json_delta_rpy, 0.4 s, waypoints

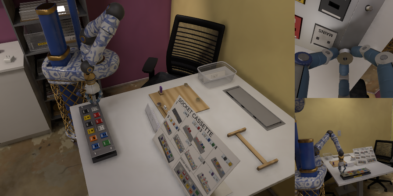R 126 -308 67, 0 0 -100, -32 95 0, 23, tips 0 -19 145, 19 11 146, -16 9 146. Base. Camera 514 -1331 962, -5 77 -64, 100 5 -2

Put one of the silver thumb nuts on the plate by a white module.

{"arm": {"position": {"x": 0.4, "y": -0.2, "z": -0.8}, "rotation": {"roll": -0.4, "pitch": 0.2, "yaw": 47.5}, "grip": 0.22, "thumb": {"thumb_x": 0.0, "thumb_y": -2.5, "thumb_z": 0.0}, "index": {"index_x": 2.9, "index_y": 1.6, "index_z": -0.4}, "middle": {"middle_x": -3.4, "middle_y": 2.2, "middle_z": 0.0}}, "base": {"forward": 0.4, "left": 0.3, "turn_left": 0.0}}
